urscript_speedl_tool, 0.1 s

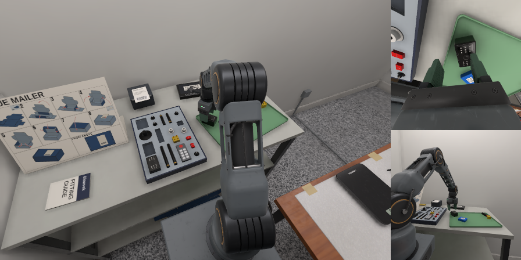R 55 594 590, 0 100 -1, 47 1 88, 57. Base. Head -21 50. Camera 672, 0 77 64, 100 0 0

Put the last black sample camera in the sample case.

speedl(in_tool([-0.024, 0.059, 0.025, 0.00, 0.00, 0.00]), a=5)
rq_move(100)
set_base([0.000, 0.000, 0.00])
set_head([0.00, 0.00])
